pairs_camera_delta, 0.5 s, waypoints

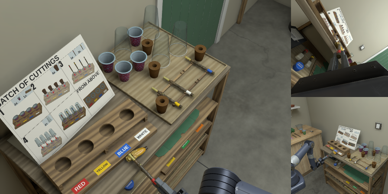R 43 305 1205, -72 -66 22, 32 -59 -74, 12. Base. Camera 1139, 1 -61 -79

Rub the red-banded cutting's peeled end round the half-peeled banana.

position x=+0 y=+0 z=+1 rotation rx=-35.6 ry=-32.7 rz=+11.4 grip=-12 | base forward=+0 left=+0 turn_left=+0.0
